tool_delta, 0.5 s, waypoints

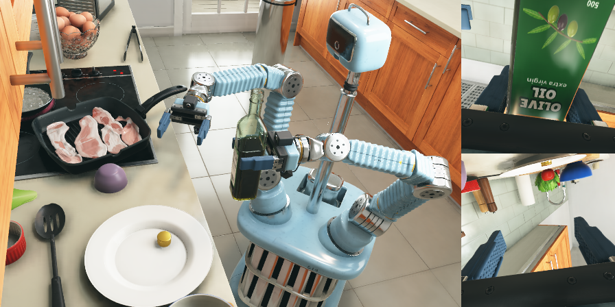R -67 639 866, -20 8 -98, 98 -2 -20, 94. L 82 589 748, -97 0 -22, 22 -1 -97, 66. Camera 1670, 6 62 78, 100 -10 0

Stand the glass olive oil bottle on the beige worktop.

R500496479497490499500 L502440630534499499490
